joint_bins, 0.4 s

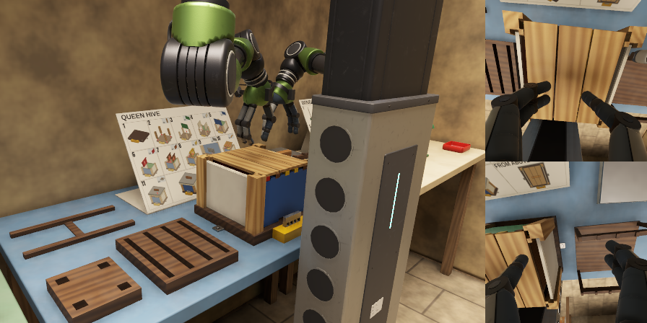R joints 11 -24 123 41 -105 87, 297 -191 213, -1 1 -100, 2 -100 -1, 118, tips 0 -68 146, 12 67 147, -12 67 147. L joints -51 -23 126 24 -71 142, 227 -25 230, 0 1 -100, 4 -100 -1, 46, tips 0 32 145, 12 -31 146, -12 -31 146. Torso joints 815. Base. Camera -465 643 455, 71 -64 -29, -66 -75 3

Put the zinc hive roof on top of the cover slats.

160 163 91 125 111 103 237 128 128 128 128 128 128 128 128 128 182 107 162 143 115 100 95 128 128 128 128 128 128 128 128 128 128 128 128 128
